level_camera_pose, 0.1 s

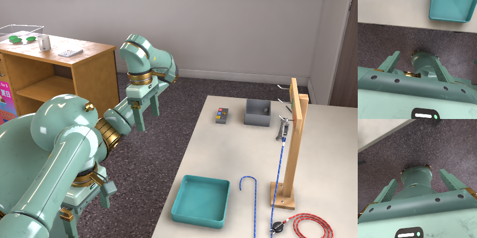R -216 583 583, 0 100 0, -40 0 -92, 110. L -98 485 889, 10 99 -3, -38 1 -93, 87. Camera 671, -1 48 88, 100 2 0
R446646396500600500460500408110 L475621472510599497462501407087

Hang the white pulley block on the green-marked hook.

L487616463533594492465504406076
